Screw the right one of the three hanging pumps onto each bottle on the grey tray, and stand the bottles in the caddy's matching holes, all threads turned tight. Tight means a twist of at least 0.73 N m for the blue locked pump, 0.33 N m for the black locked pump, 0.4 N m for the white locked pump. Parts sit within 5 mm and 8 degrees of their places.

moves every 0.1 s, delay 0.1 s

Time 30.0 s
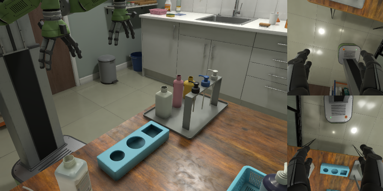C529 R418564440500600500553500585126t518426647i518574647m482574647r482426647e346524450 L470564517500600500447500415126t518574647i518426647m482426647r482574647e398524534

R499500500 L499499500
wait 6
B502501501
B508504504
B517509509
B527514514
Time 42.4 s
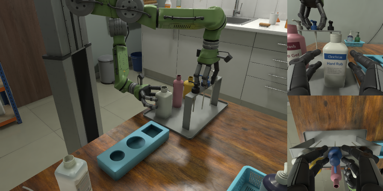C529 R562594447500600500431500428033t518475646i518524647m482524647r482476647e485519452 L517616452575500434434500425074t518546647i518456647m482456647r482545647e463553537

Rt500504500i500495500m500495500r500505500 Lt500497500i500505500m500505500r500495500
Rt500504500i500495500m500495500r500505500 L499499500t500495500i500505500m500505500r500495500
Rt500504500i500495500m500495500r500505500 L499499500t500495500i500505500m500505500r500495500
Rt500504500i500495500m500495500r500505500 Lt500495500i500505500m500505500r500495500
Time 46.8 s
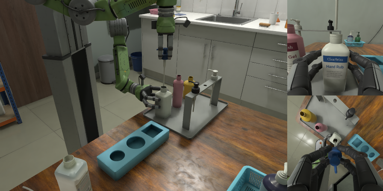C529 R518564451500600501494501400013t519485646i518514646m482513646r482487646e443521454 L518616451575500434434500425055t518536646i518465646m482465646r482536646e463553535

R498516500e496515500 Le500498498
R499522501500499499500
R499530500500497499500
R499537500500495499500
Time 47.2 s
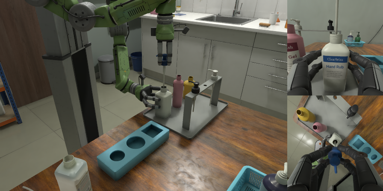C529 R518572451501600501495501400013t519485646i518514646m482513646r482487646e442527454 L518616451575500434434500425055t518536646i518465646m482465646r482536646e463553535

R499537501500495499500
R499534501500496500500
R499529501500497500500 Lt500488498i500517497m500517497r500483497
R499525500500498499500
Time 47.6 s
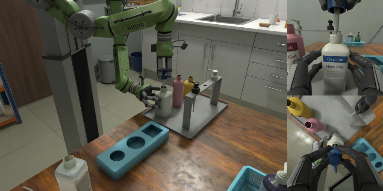C529 R518588451501600501501501400013t519485646i518514646m482513646r482487646e441534454 L518616451575500434434500425055t518536646i518465646m482465646r482536646e463553535

R499521500500498499500
R499518501
R499514501
R499510501
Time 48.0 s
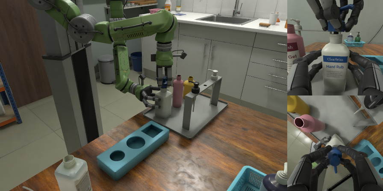C529 R518596451501600501503501400013t519485646i518514646m482513646r482487646e440537454 L518616451575500434434500425055t518536646i518465646m482465646r482536646e463553535

R499508500
R499508501
hold
Ri501485494m501488496r501513495
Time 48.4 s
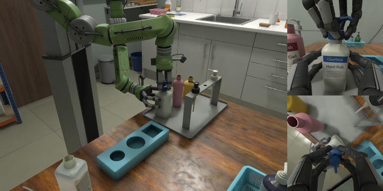C529 R518600451502600501503501400013t519485646i518514646m482513646r482487646e440539454 L518616451575500434434500425055t518536646i518465646m482465646r482536646e463553535

hold
hold
R498501500500507500500
R498502500500517500500
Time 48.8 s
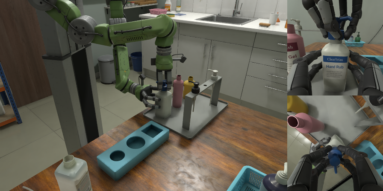C529 R518600451502600501503501400013t519485646i518514646m482513646r482487646e440539454 L518616451575500434434500425055t518536646i518465646m482465646r482536646e463553535

R498502501500528500500
R498502501500538500500i501486494m501487495r501512495
R498502501501548500500
R498502501501555500500
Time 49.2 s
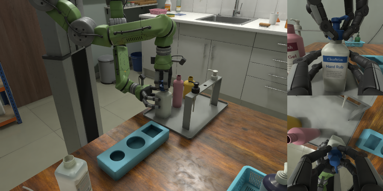C529 R518600451503600500460501408013t519485646i518514646m482513646r482488646e439540454 L518616451575500434434500425055t518536646i518465647m482465647r482536646e463553535

R498502501500559501500
R498502502500560501500i501486494m501488495r501511495
R498502502500560500500
R498501502500560500500
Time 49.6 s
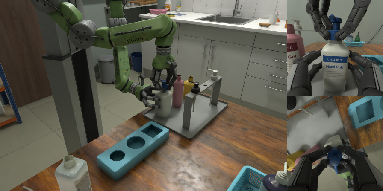C529 R518600451502600499405502468013t519484646i518513646m482513646r482488645e440543454 L517616451575500434434500425055t518536646i518465647m482465647r482536646e463553535

R498502501500561501500
R498502502501561501500
R498502502500560500500
R498502502500560500500t499510496i501487495m501489496r501512496
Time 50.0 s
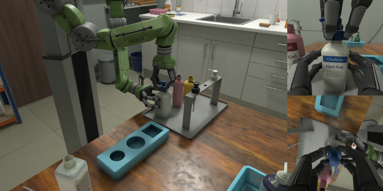C529 R518600451500600498414501550013t519484646i518513646m482513645r482487645e441545454 L517616451575500434434500425055t518536646i518465647m482465647r482536646e463553535

R498501501501560500500
R499502501501560501500
R499502501501560501500
R499502501500560501500
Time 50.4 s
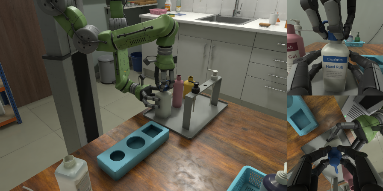C529 R518600451499600498480501598013t518484646i518513646m482513646r482487646e442548454 L517616451575500434434500425055t518536646i518465647m482465647r482536646e463553535

R499502501500561500500
R498502502501560500500
R498502501501560500500
R499502501501560501500
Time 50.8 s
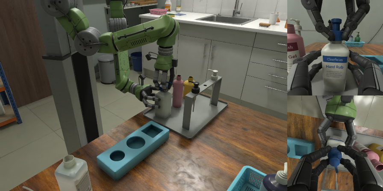C529 R518600451499600500561501579013t518484646i518513646m482513646r482487646e443550454 L517616451575500434434500425055t518536646i518465647m482465647r482536646e463553535

R499502501500561501500
R499502501500559500500
R498501501501551500500
R498501501501541500500
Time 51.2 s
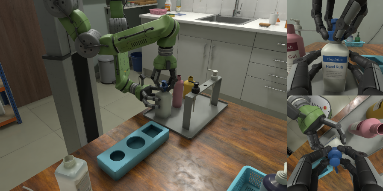C529 R518600451499600501600501508013t518484646i518513646m482513646r482488646e444552454 L517616451575500434434500425055t518536646i518465647m482465647r482536646e463553535

R498502501500530500500
R499501502500520500500
R499501502500510500500 L500499500
hold
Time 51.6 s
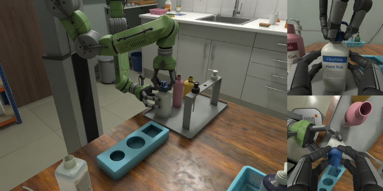C529 R518600451500600502596501471013t518484646i518513646m482513646r482488646e443553454 L517616451575500434434500425055t518536646i518465647m482465647r482536646e463553535

hold
R499499501500500500500
hold
R500500501
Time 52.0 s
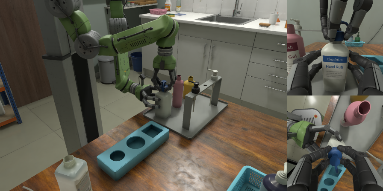C529 R518600451500600501596501471013t518484646i518513646m482513646r482488646e443553454 L518616451575500434434500425055t518536646i518465647m482465647r482536646e463553535

hold
R499500501
hold
R499499501500500500500
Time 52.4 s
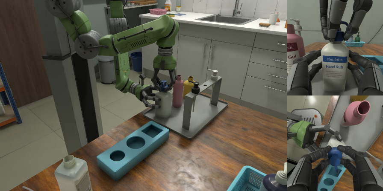C529 R518600451500600501596501471013t518484646i518513646m482513646r482488646e443553454 L518616451575500434434500425055t518536646i518465647m482465647r482536646e463553535

hold
Rt501511496r500511496
hold
R499499501500500500500
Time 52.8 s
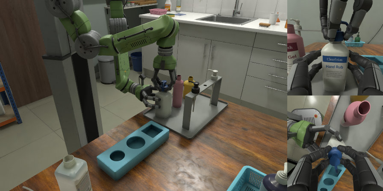C529 R518600451500600501596501471013t518484646i518513646m482513646r482488646e443553454 L518616451575500434434500425055t518536646i518465647m482465647r482536646e463553535

hold
hold
hold
Rt499510496i500487495
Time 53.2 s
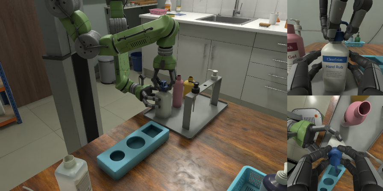C529 R518600451499600501596501471012t519485646i518513646m482513646r482488646e443553454 L518616451575500434434500425055t518536646i518465647m482465647r482536646e463553535

R499501501t500505498i500494498m500494498r500505498 Lt500481495i500530491m500529491r500472492
R499502502501501500500t501500500i500499500m500500501r500499500 L499499500500499500500t500470490i500544482m500543482r500457484
Rt500499500i500501500m500501500 Lt500467489i500547479m500547479r500454481
R498502501500499500500t500499500i500502500m500501500r500498500
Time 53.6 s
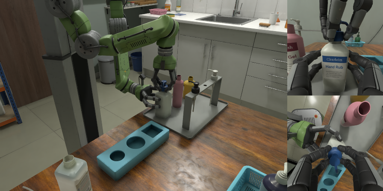C529 R518600451500600502596501471014t519483646i518514646m482514646r482486646e443553454 L518616451575500434434499425053t518534646i518465646m482465646r482534646e463553535

R498502501500497500500t500498500i500503500m500502500r500498500 Li500548479m500548479
R499501501500494500500t500497500i500504500m500503500r500496500
R499501501500487500500t500493500i500509500m500509500r500490501
R499501501500479500500t500495500i500510500m500509500r500488501
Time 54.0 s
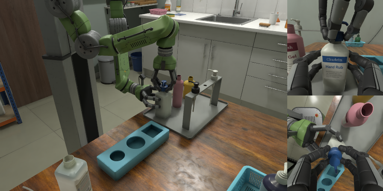C529 R518601451499600502598501481023t519479646i518518646m482518646r482482646e443553454 L518616451575500434434500425053t518534646i518465646m482465646r482534646e463553535

R499500501500467501500i500506500m500506500
R499499501500457501500t499500500m500502500r500498500
R499499502500449501500i500499500
R499499502500444500500
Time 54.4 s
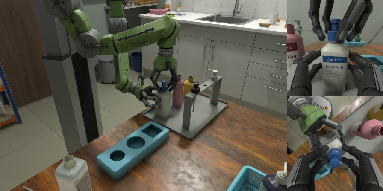C529 R518601451498600501596502529032t519476646i518524646m482524646r482475646e444552454 L518616451575500434434500425053t518534646i518465646m482465646r482534646e463553535

R499499501499442500500
R499500501499442501500
R499500501499441501500
R499499501500441501500
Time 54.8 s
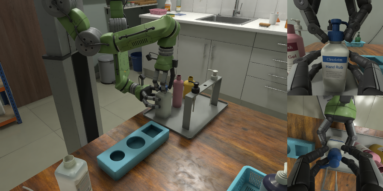C529 R518601451497600498543503590030t518477646i518523646m482524646r482476646e444550454 L518616451575500434434500425053t518534646i518465646m482465646r482534646e463553535

R498499501500442500500
R498499501500442500500
R498500501500441500500
R500499500500441500500
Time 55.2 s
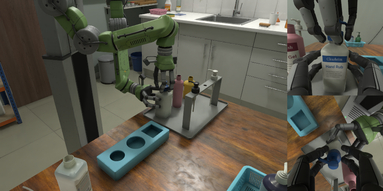C529 R518601451499600496461503592030t518477646i518523646m482524646r482476646e442548455 L518616451576500435435499424053t519534646i518465646m482465646r482534646e463553535

R500499501500441500500 L499500500501501499500
R499499500499442500500
R499499500500441499500
R499499500500442499500 L499499501
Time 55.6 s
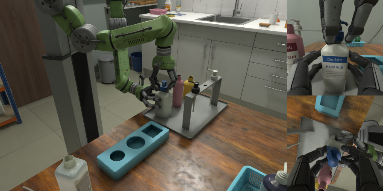C529 R518601451502600496405503531030t518477646i518523646m482524646r482476646e440547455 L518616451575500434434500425053t518534646i518465646m482465646r482534646e463553535

R498500500500442500500
R498500500500442500500
R499499500500441500500
R500499500500443500500
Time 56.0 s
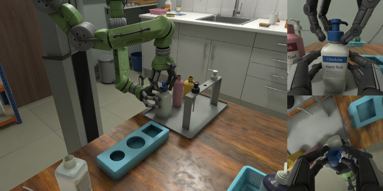C529 R518601451504600500414503449030t518477646i518523646m482524646r482476646e439545454 L518616451575500434434500425053t518534646i518465646m482465646r482534646e463553535

R500499500500450499500
R499500500500460499500
R499500501500472500500
R500499501500482500500
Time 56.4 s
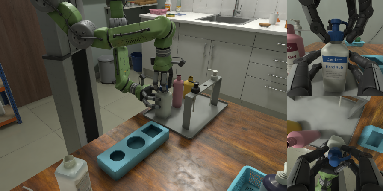C529 R518601451503600502464503407030t518477646i518523646m482524646r482476646e439543454 L518616451575500434434500425053t518534646i518465646m482465646r482534646e463553535

R500499501500491500500
hold
hold
hold
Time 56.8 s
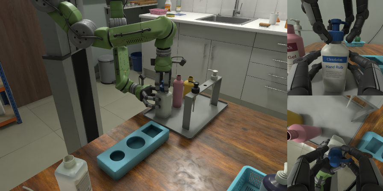C529 R518601451503600503475503403030t518477646i518523646m482524646r482476646e439542454 L518616451575500434434500425053t518534646i518465646m482465646r482534646e463553535

R499498501t500504500i500496500m500496500r500505500
R499497501500501500500
R499497500500502500500t500504500m500496500
R499498500t500504500i500496500m500496500r500505500
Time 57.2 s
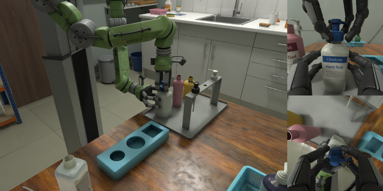C529 R518600451503600503474503403024t518480646i518520646m482521646r482480646e439542454 L518616451575500434434500425053t518534646i518465646m482465646r482534646e463553535

Rt500504500m500496500
R499499501499502500500t500504500i500496500m500496500r500505500
R499499501500508500500t500499500i500501500m500496500r500505500
R499500501500516499500m500496500r500505500
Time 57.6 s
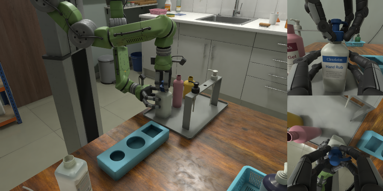C529 R518600451503600502471503404019t518483647i518518646m482517646r482485646e439542454 L518616451575500434434500425053t518534646i518465646m482465646r482534646e463553535

R499500501500527499500m500500501r500505500
R499499501500537500500t500507498i500491498m500492497r500508497
R499499500500546500500t500519493i500475490m500477489r500521489
R500499500500552500500t500524489i500468484m500470483r500526484
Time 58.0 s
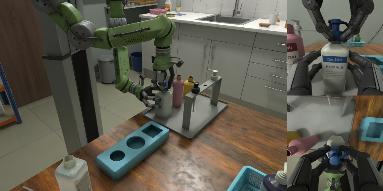C529 R518600451504600501434503425019t518483646i518517646m482512646r482491645e439544454 L518616451575500434434500425053t518534646i518465646m482465646r482534646e463553535

R500500501500556500500t500524488i500468483m500475486r500524485
R499499501500556500500t500526486i500465480m500475485r500527483
R499499501500557500500t500528484i500462477m500472482r500530480
R499499500500557500500t499530483i500461475m500470480r500532478
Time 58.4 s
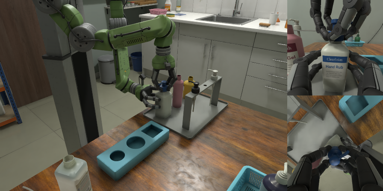C529 R518600451504600498400504494015t519485646i518516645m482507644r482493644e439546455 L518616451575500434434500425053t518534646i518466646m482466646r482534646e463553535

R499499500500557501500
R499499500500556501500
R498499500500556500500
R498499500500557500500
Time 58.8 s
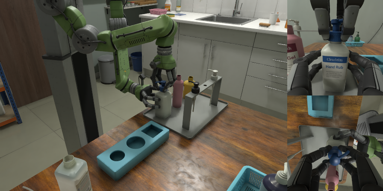C529 R518601451501600496427503568014t519485645i518516645m482507644r482494644e441548455 L517616451575500433433501425053t518534646i518466646m482466646r482535646e463553535

R498499501500557501500
R498499501500557501500
R498499501500557501500
R498499501500557500500m500471481r500531479
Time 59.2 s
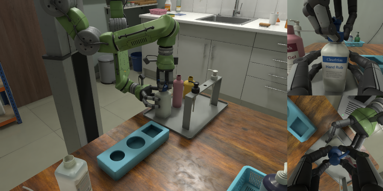C529 R518601451498600497500503600014t519485645i518516645m482507644r482494644e443549455 L517616451575500433433501425053t518534646i518466646m482466646r482535646e463553535

R498499501500556500500
R498499501501555501500
R498499501501551501500
R498499501501544500500
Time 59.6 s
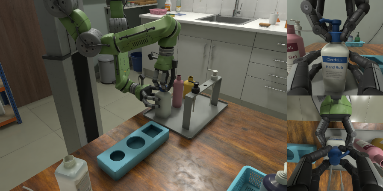C529 R518601451496600499571503571014t519485645i518516645m482507644r482494644e445551454 L517616451575500434434500425053t518534646i518465646m482466646r482534646e463553536

R498498502501535500500
R498498502501528501500m501471482r501530480
R498498502500523501500
R499498502500519500500t499529483i501460474m501471482r501530480
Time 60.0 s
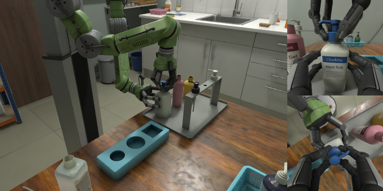C529 R518601451496600501595503530014t519485645i518516645m482507644r482494644e445552454 L517616451575500434434500425053t518534646i518465646m482465646r482534646e463553536

R499499502501517500500
R499498502501517500500
R499498502501517500500
R499498502501517500500
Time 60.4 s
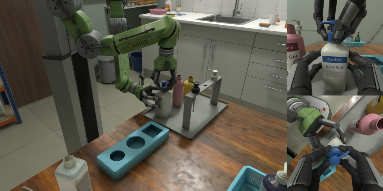C529 R518601451497600502600503505014t519485645i518516645m482507644r482495644e445553454 L518616451575500434434500425053t518534646i518465646m482465646r482534646e463553536

R499498502501517500500
R499498502501517500500i501460474m501472482r501529480
R499498502501517500500
R499498502501517500500i501460474m501472482r501528481
